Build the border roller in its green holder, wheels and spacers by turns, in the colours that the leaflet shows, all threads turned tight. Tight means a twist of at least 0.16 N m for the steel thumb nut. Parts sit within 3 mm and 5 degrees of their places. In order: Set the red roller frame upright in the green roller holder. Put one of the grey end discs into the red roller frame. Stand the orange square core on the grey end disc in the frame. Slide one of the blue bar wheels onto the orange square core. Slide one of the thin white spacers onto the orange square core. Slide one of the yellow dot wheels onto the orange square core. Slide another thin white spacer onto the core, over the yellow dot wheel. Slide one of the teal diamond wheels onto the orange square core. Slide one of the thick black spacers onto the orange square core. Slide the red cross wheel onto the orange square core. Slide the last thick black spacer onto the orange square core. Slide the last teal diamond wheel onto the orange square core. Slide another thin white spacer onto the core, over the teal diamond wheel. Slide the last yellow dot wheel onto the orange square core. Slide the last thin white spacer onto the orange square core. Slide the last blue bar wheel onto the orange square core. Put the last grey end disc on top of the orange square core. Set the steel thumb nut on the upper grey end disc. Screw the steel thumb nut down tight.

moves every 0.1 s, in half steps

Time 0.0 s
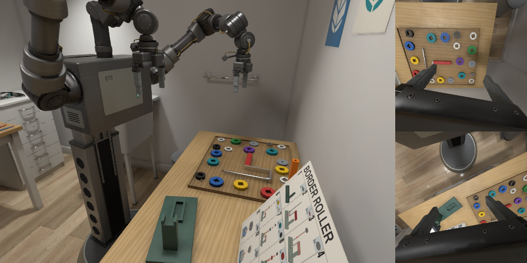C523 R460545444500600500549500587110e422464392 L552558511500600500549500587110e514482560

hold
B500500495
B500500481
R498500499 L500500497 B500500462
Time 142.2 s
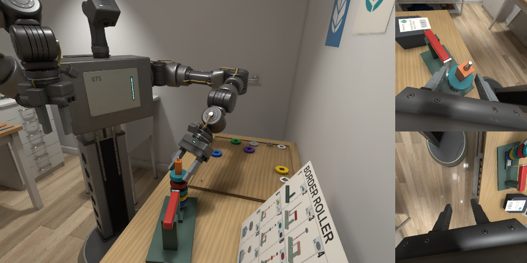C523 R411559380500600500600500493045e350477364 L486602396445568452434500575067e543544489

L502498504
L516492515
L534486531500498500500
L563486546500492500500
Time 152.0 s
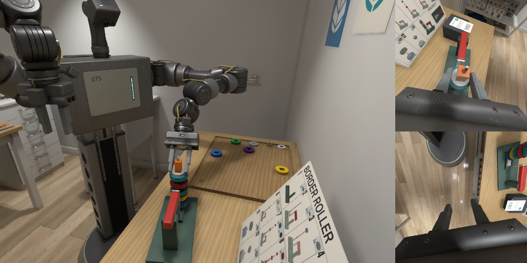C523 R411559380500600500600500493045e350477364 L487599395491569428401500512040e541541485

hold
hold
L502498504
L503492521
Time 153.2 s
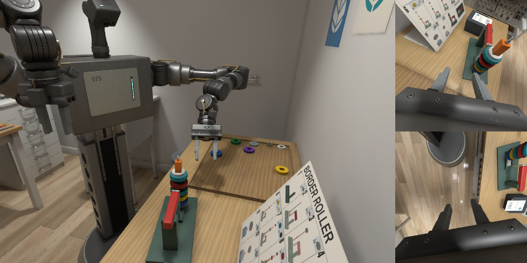C523 R411559380500600500600500493045e350477364 L512601418498569427400500502052e549544517

L607528546500488500504
L607524546500488500500
L608528548500488500500
L608528545500488500500
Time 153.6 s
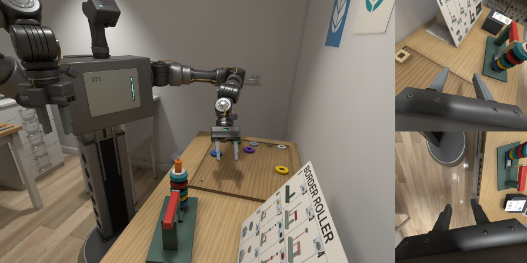C523 R411559380500600500600500493045e350477364 L532606427504569427400500495056e548548535

L608528545498488499500e488506562
L605526545498488499500
L607526546498486499504
L607526546500486500500
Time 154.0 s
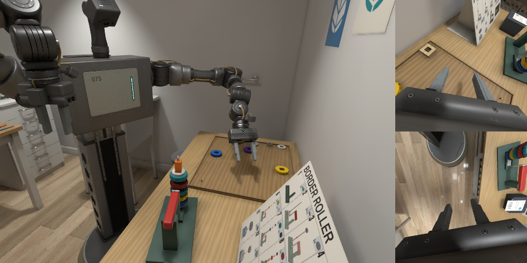C523 R410559380500600500600500493045e350477364 L553611435510568428401500486056e546549546

L608528548500488500505
L610526546500488500500
L608528548500488500500
L605526545500488500500
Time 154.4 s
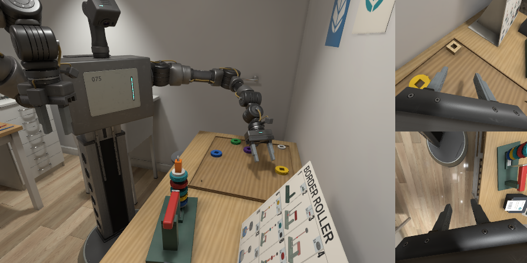C523 R411559380500600500600500493045e350477364 L571616443515568428402500480061e545551551

L604530547500488500503e499504502
L597534543500488500500e502506491
L583538537500490497500
L562544528
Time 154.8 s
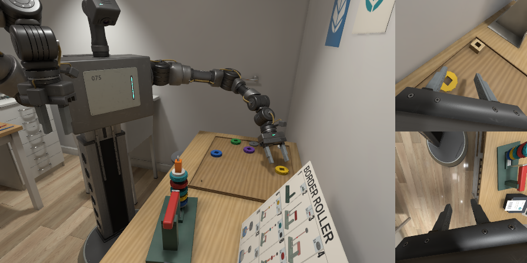C523 R411559380500600500600500493045e350476364 L590622451519568430404500473064e545552550

L542544521
L525534513
L515522510
L506512505
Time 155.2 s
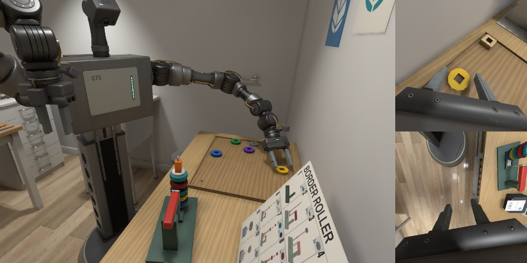C523 R411559380500600500600500493045e350476364 L596629454521568430404500472064e545556548

hold
L498500499
hold
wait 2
L500514500
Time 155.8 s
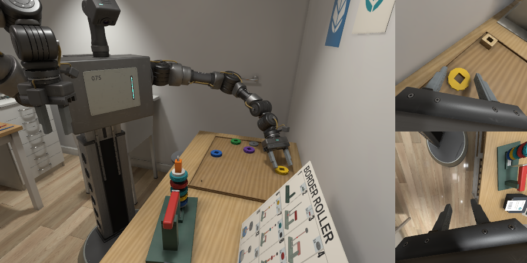C523 R411559380500600500600500493045e350476364 L596630454521568430404500472064e545556548

L500526500
L498530499
L500522500
L500512500
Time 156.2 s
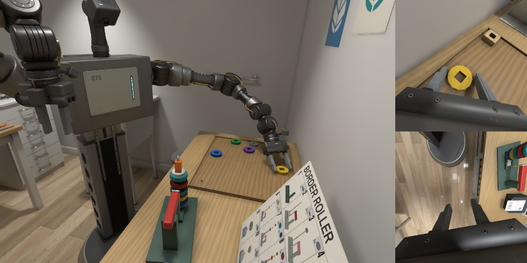C523 R411559380500600500600500493045e350476364 L596634454521568430404500472064e545558546

hold
hold
L500500500502500501460
L500500500502500501460
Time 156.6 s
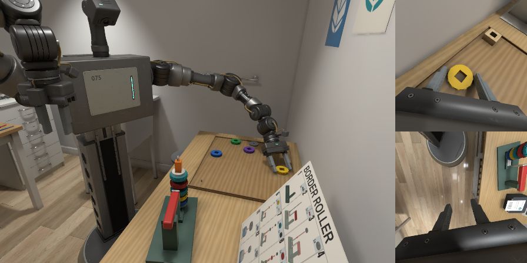C523 R411559380500600500600500493045e350476364 L596635454520568430404500472064e545559546

L500500500500500500460
L500500500500500500460
L500496500500500500490
L500478500500500500490
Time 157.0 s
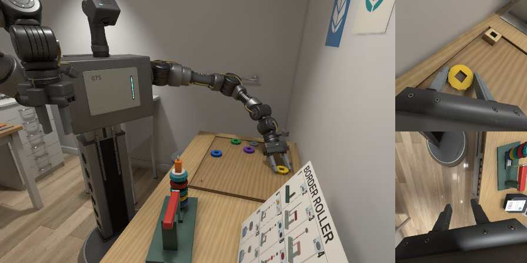C523 R411559380500600500600500493045e350476364 L596635454520569430404500472056e545559546

L495454496500500500490
L473432486500498500500
L444424470
L419430457500496500500
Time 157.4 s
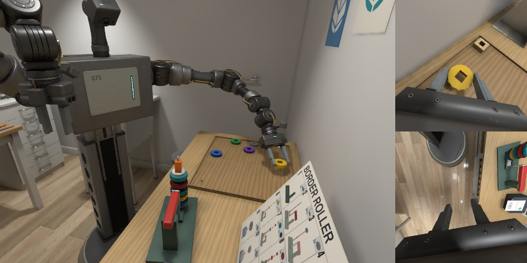C523 R411559380500600500600500493045e350476364 L590622451522568430404500471056e545554549

L407442450500496500500
L399450446499496502500
L401452444499496502500e507482485
L399452446500496500500e510482472
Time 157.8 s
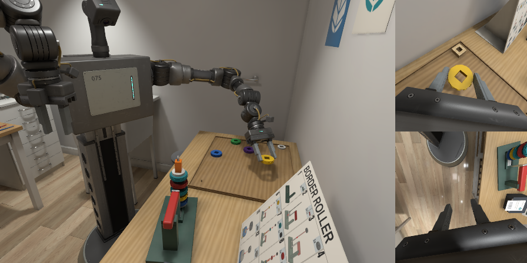C523 R411559380500600500600500493045e350476364 L571613441524568431405500467056e545550550

L399450446500496500500e511480458
L398450445500496500500
L399450443500496500500
L401452444500494500500
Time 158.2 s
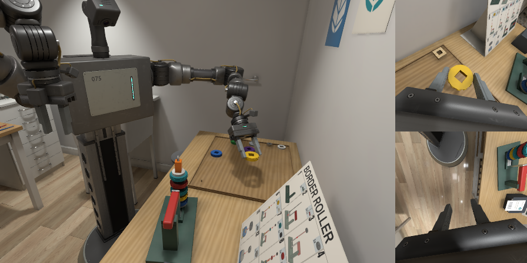C523 R411559380500600500600500493045e350477364 L552603430526568431406500465056e547547541

L401450444
L398450445502494501500e509454385
L398450445e504442372
L399450446500494500500e492428359
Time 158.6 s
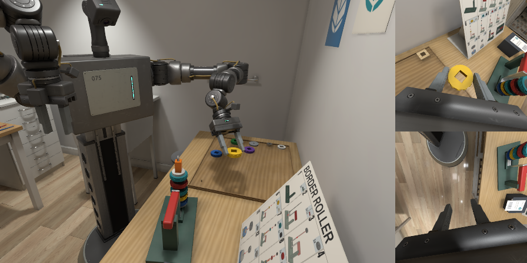C523 R411559380500600500600500493045e350476364 L535595421528568432408500462056e549539521

L398452445
L398450445500494500500e459400348
L398450445502494501500e434370347
L399450446503494500500e406348353
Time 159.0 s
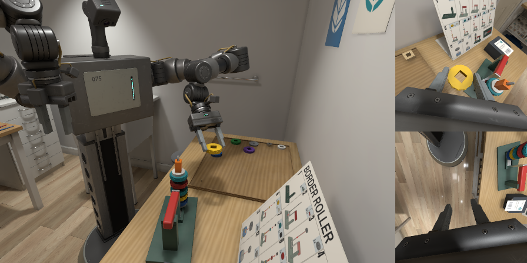C523 R411559380500600500600500493045e350477364 L516586411530568433409499459056e542522493

L399452446503494500500e390360369
L403464449e382384388
L407478452500496500500e388414403
L424496461e405452420
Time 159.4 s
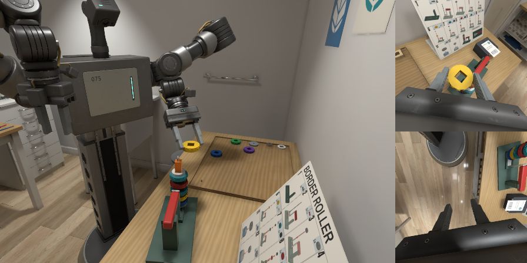C523 R410559380500600500600500493045e350477364 L497579401532568434410500456056e521498470

L439508468e431484436
L459514477
L473510486
L487506494
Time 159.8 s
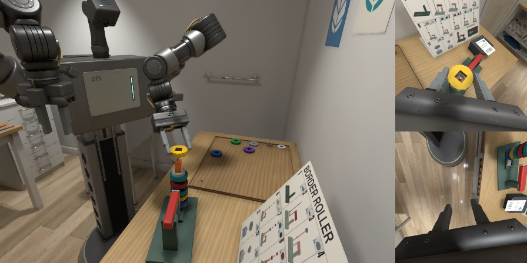C523 R411559380500600500600500493045e350477364 L488581396532568434410500456056e511497461

hold
hold
hold
hold
L500514500
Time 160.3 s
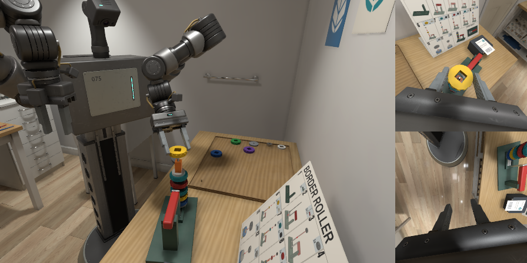C523 R411559380500600500600500493045e350477364 L488581396532568434410500456056e510497460

L501526498
L501532498502500501500
L501526498
L500520500
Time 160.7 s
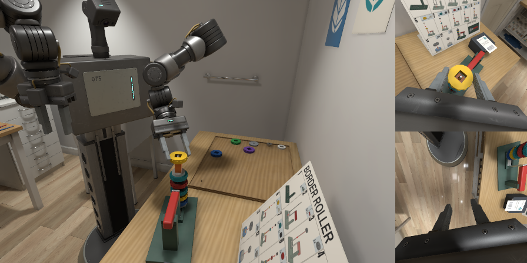C523 R411559380500600500600500493045e350477364 L488586395532569435410500456056e511501458

L499514502
hold
hold
hold
L500516500
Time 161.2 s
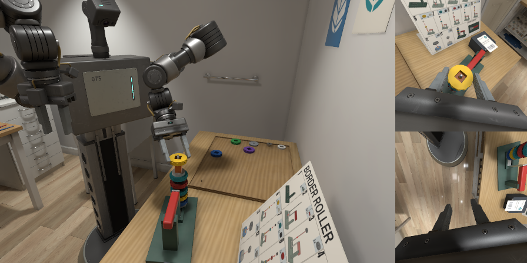C523 R410559380500600500600500493045e350477364 L488587395532569435410500456056e511502457

L499532502
L499542502
L499536502
L499528502
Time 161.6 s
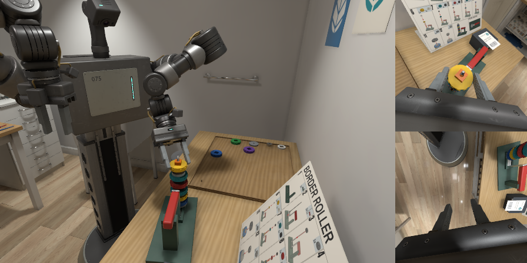C523 R411559380500600500600500493045e350477364 L488594396532569435410500456056e511508454

L499518502
hold
hold
L500500500
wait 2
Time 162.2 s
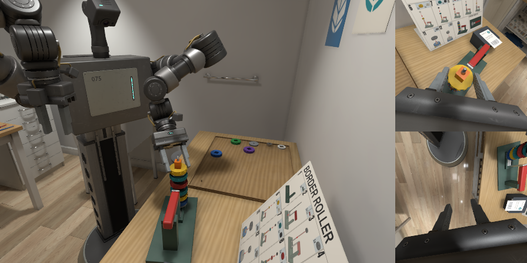C523 R411559380500600500600500493045e350477364 L487596396532569435410500456056e511510453

L500500500500500500510
L500500500500500500509
hold
hold
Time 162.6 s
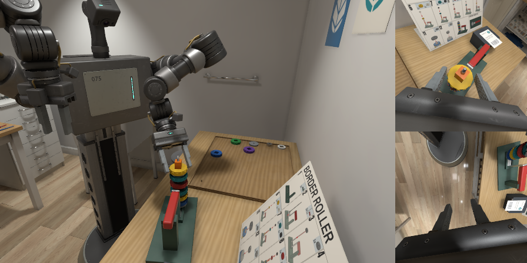C523 R411559380500600500600500493045e350477364 L487596396532569435410500456065e511510453

L494496511e488482498
L485490531e464456494
L488480555e460440501
L503474578500502500500e482440519
